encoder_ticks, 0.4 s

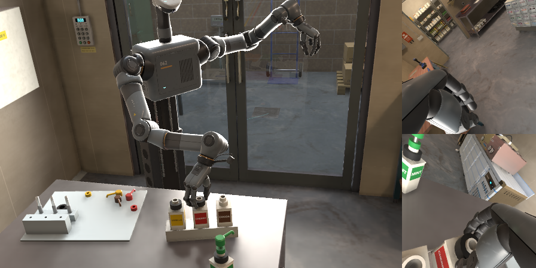R joints 36 15 -27 69 -6 -105 104, 635 -256 1027, 0 0 -100, 15 -99 0, 42, tips 16 17 124, 26 75 125, 6 75 125, -13 42 57. L joints -25 81 54 118 74 -91 37, 427 539 1379, 0 0 -100, -90 -44 0, 5, tips 17 -36 124, 24 -57 125, 6 -57 125, -13 -40 67. Torso joints 856. Base. Camera 1710 -929 1906, -76 49 -43, 57 82 -7
2456,2221,1740,2835,1978,854,3231,42,16,17,124,26,75,125,6,75,125,-13,42,57,1760,2966,2664,3394,2889,1014,2465,5,17,-36,124,24,-57,125,6,-57,125,-13,-40,67,856,0,0,2048

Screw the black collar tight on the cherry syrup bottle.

2324,2404,1690,3086,2111,1131,2826,50,17,14,124,26,80,125,6,80,125,-13,40,65,1760,2967,2662,3393,2889,1016,2465,5,17,-36,124,24,-57,125,6,-58,125,-13,-41,67,856,0,0,2048
